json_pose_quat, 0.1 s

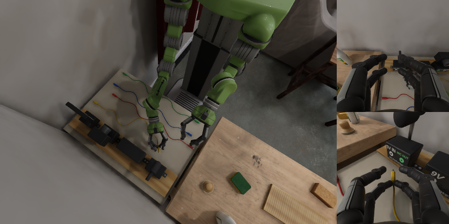R 664 89 56, 60 62 -51, 71 -70 0, 27, tips 18 -21 147, 18 21 147, -18 9 145, -18 -8 144. L 603 199 348, 87 0 -50, 0 -100 0, 26, tips 18 21 146, 18 -21 147, -18 -21 147, -18 21 147. Base. Camera 774 184 1007, -31 -17 -93, -56 83 4
{"right": {"position": [0.664, 0.089, 0.056], "rotation": [0.193, -0.801, -0.336, -0.457], "gripper": 0.027, "thumb": [0.018, -0.021, 0.147], "index": [0.018, 0.021, 0.147], "middle": [-0.018, 0.009, 0.145], "ring": [-0.018, -0.008, 0.144]}, "left": {"position": [0.603, 0.199, 0.348], "rotation": [0.001, 0.866, 0.000, 0.499], "gripper": 0.026, "thumb": [0.018, 0.021, 0.146], "index": [0.018, -0.021, 0.147], "middle": [-0.018, -0.021, 0.147], "ring": [-0.018, 0.021, 0.147]}, "base": [0.000, 0.000, 0.000]}

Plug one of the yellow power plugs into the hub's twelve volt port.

{"right": {"position": [0.667, 0.055, 0.058], "rotation": [0.130, -0.837, -0.234, -0.478], "gripper": 0.026, "middle": [-0.018, -0.008, 0.137], "ring": [-0.018, 0.010, 0.134]}, "left": {"position": [0.604, 0.199, 0.348]}}
